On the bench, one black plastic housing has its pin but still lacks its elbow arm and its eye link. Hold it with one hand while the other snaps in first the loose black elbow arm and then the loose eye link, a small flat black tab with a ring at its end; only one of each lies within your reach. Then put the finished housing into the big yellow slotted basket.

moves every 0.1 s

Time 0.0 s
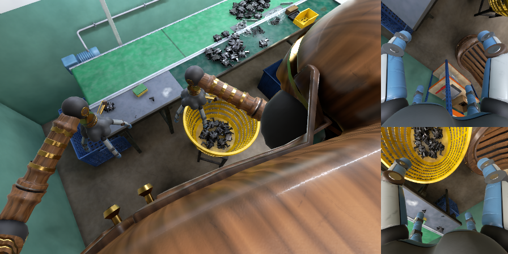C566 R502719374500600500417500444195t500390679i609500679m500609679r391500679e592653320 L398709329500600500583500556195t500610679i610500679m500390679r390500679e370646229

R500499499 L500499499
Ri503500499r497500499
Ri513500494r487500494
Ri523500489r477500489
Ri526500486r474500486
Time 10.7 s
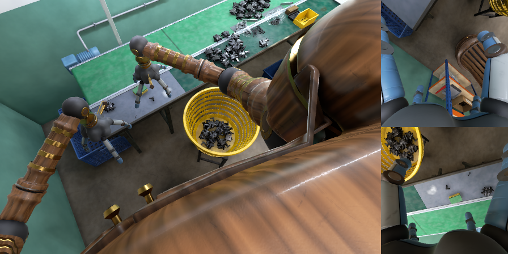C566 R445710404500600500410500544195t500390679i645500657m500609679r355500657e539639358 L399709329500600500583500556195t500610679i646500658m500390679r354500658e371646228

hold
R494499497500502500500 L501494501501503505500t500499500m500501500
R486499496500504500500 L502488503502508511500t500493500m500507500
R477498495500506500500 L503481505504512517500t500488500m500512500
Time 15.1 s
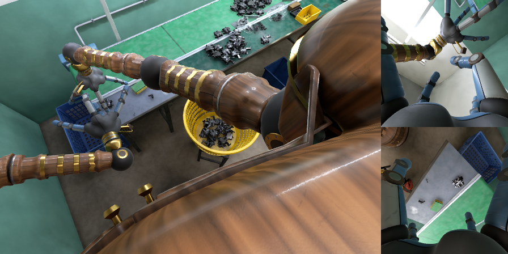C566 R376709391493600499452498588195t500390679i645500657m500609679r355500657e474613347 L399657347444500583500600500045t500533679i646500657m500468679r354500657e353605259

R503521499e493517496 L502522499e500522500
R503520499e493516497 L502521499e500520500
R503520499e493516497 L502521500e500520500
R503519498e494516497 L502519500e499520499
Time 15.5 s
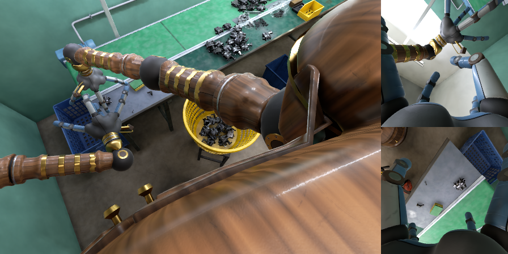C566 R376709392493600499452498588195t500390679i645500657m500609679r355500657e473613347 L399658347444500583500600500045t500533679i646500657m500468679r354500657e354606259

R503519499e493515497 L502519500e499519499
R503518499e493515497 L502518499e499519500
R503518499e494516497 L502519499e499519500
R503518499e494516497 L501519500e499519500
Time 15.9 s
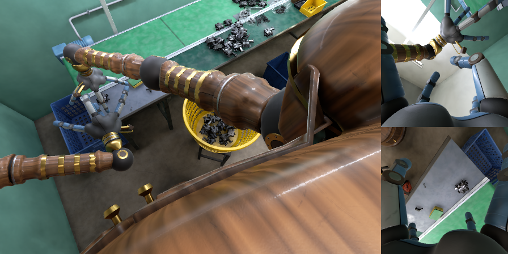C566 R377709392493600499452498588195t500390679i645500657m500609679r355500657e473613347 L399657347444500583500600500045t500533679i646500657m500468679r354500657e354606259

R502519499e493515497 L501520500e499520500
R502519499e493516497 L502520500e499521499
R503519499e494517497 L502520499e500521499
R503519498e494516497 L502519499e500519500
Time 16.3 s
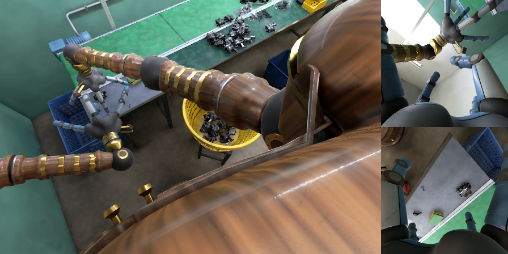C566 R377709392493600499452498588195t500390679i645500657m500609679r355500657e473613347 L399657347444500583500600500045t500533679i646500657m500468679r354500657e354606259

R502518499e494515497 L502518500e499518500
R502517499e494516498 L502518500e499519500
R503515499e496517499 L501516499e498518500
R503511499e497514500 L501512499e498514500
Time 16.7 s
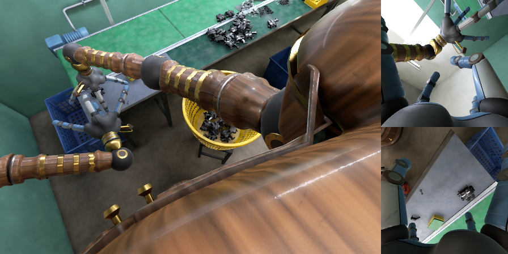C566 R376708392493600499452498588195t500390679i645500657m500609679r355500657e474613347 L399656347444500583500600500045t500533679i646500657m500468679r354500657e353606259

Re496506499 L501506500
L502501500
R502499498
hold
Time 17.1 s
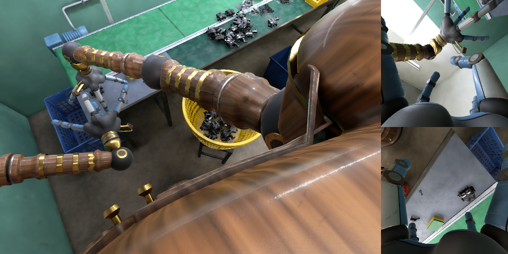C566 R376707392493600499452498588195t500390679i645500657m500609679r355500657e474615348 L399656347444500583500600500045t500533679i646500657m500468679r354500657e353606259

hold
hold
hold
R503498499 L502501500
Re496499499 L502502499e499503500
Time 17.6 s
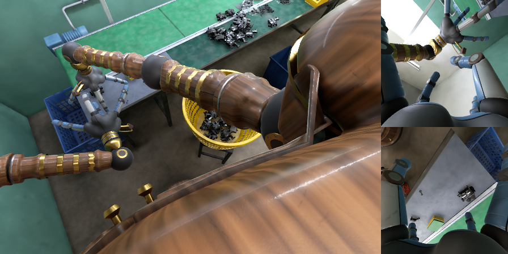C566 R376707392493600499452498588195t500390679i645500657m500609679r355500657e474615348 L399656347444500583500600500045t500533679i646500657m500468679r354500657e353606259

L501504499e499504500
Re497502500 L501506500e499506500
Re497503501 L501507500e499507500
Re497504501 L502508500e499509500
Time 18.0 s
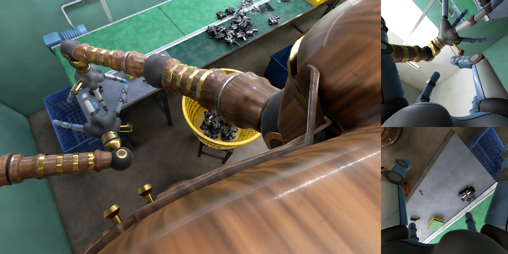C566 R376704391493600499452497588195t500390679i645500657m500609679r355500657e475614349 L399656347444500583500600500045t500533679i646500657m500468679r354500657e353605259

Re497506501 L502509500e499510499
Re498507502 L502510499e499511499
Re498508502 L501512499e499513500
Re498508502 L501514500e500514500
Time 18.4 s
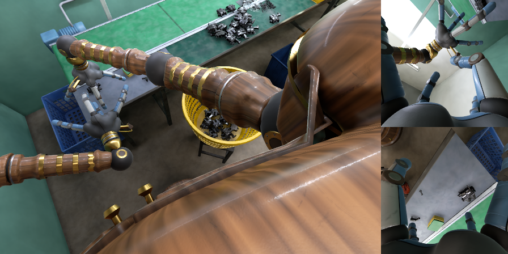C566 R376699391493600499452497588195t500390679i645500657m500609679r355500657e477614351 L399656347444500583500600500045t500533679i646500657m500468679r354500657e353605259

Re498509503 L501515500e500515500
R502498500e498510503 L502516499e499516500
Re498511503 L502517499e499518500
Re497511503 L502517500e499518500
